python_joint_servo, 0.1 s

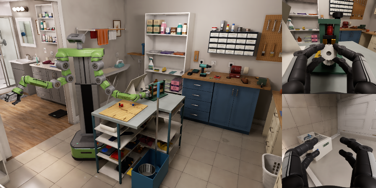R joints 38 -15 82 52 26 -88 25, 547 -554 193, 56 -43 -71, 56 -43 71, 53, tips 19 -34 146, 18 35 146, -18 35 146, -18 -34 146. L joints 69 7 26 54 66 82 -21, 58 783 107, -74 67 -1, 67 74 0, 18, tips 19 16 146, 18 -18 146, -18 -17 146, -18 16 146. Torso joints 683. Base. Camera 2200 646 896, -94 2 -35, 2 100 1
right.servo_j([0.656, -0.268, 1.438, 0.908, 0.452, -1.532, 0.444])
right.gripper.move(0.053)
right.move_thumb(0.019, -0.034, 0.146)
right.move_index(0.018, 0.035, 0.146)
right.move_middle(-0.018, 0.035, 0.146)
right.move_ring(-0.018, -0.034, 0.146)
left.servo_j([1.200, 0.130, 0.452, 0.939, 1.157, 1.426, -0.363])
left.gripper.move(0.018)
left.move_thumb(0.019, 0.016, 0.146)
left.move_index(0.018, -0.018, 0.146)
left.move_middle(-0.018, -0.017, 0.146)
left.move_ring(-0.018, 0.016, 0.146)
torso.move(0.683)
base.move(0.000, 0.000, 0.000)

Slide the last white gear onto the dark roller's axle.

left.servo_j([1.208, 0.135, 0.449, 0.934, 1.159, 1.415, -0.356])
left.gripper.move(0.003)
left.move_thumb(0.018, 0.003, 0.141)
left.move_index(0.018, 0.001, 0.138)
left.move_middle(-0.018, 0.002, 0.138)
left.move_ring(-0.018, 0.000, 0.139)
